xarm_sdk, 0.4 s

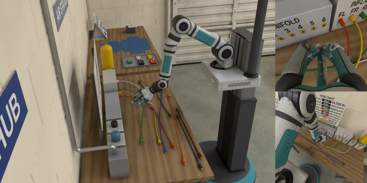R 657 -37 83, 76 -22 -61, -65 -36 -67, 6, tips 0 -11 141, 10 -4 143, 8 7 142, -9 7 142, -11 -5 143. Base. Camera 805 1659 1118, -9 -87 -49, -99 13 -5
arm.set_servo_cartesian([657.3, -37.2, 83.1, -132.2, -24.9, -85.5])
arm.set_gripper_position(34)
arm.move_thumb(0.0, -10.9, 140.7)
arm.move_index(10.1, -4.2, 142.6)
arm.move_middle(8.4, 6.5, 142.2)
arm.move_ring(-9.3, 7.4, 142.2)
arm.move_little(-11.3, -5.0, 142.7)
base.move(0.0, 0.0, 0.0)

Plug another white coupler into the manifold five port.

arm.set_servo_cartesian([695.4, -42.8, 65.4, -126.7, -22.0, -89.3])
arm.set_gripper_position(78)
arm.move_thumb(0.0, 5.7, 128.2)
arm.move_index(-19.9, 6.6, 115.3)
arm.move_middle(-12.6, -17.1, 115.7)
arm.move_ring(11.3, -14.9, 116.2)
arm.move_little(18.5, 6.8, 116.3)
base.move(0.1, 0.0, 0.0)
